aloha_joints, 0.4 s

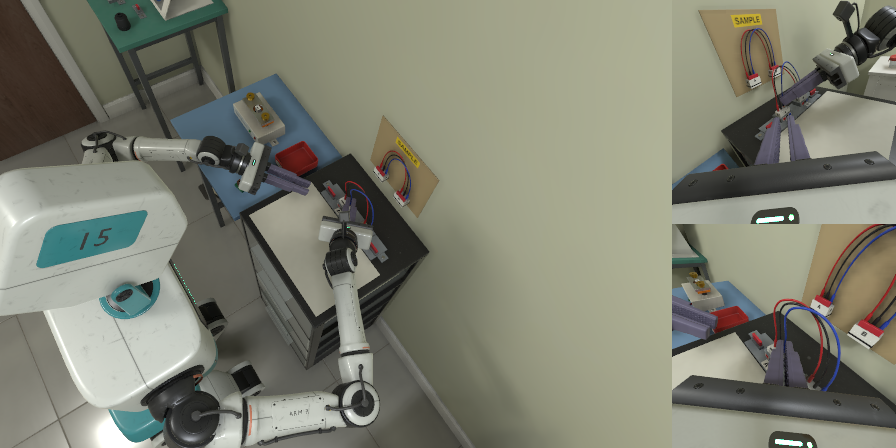R joints 70 29 -79 96 -135 37 33, 617 48 59, 61 62 -49, 72 -70 0, 4. L joints 19 58 -26 122 -113 33 -5, 528 146 82, 67 -66 -34, -70 -71 0, 14. Torso joints 325. Base. Camera 191 -350 1128, 30 31 -90, 83 -56 8
[0.336, 1.009, -0.454, 2.131, -1.965, 0.572, -0.094, 0.11, 1.229, 0.512, -1.383, 1.675, -2.352, 0.645, 0.570, 0.03, 0.325, 0.000, 0.000, 0.000]

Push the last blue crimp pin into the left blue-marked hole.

[0.339, 1.006, -0.456, 2.128, -1.963, 0.574, -0.096, 0.11, 1.242, 0.506, -1.416, 1.663, -2.343, 0.654, 0.582, 0.00, 0.324, 0.000, 0.000, 0.000]
